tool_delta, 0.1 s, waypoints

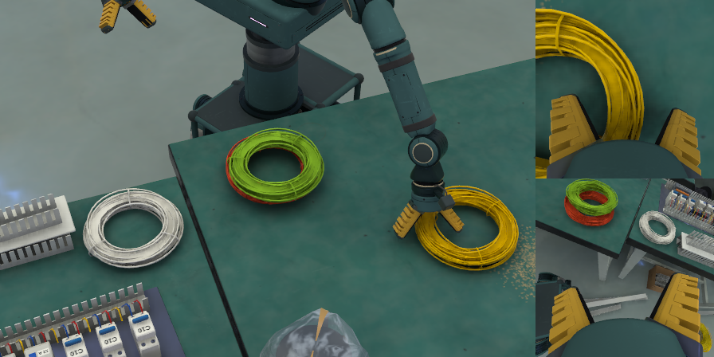R -335 1224 1658, 30 66 -69, -68 -35 -64, 87. L 336 1426 1192, 6 90 -44, -99 0 -15, 87. Camera 1443, -1 72 69, 100 1 0

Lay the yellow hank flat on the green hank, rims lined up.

R500500500 L500500500500500500460
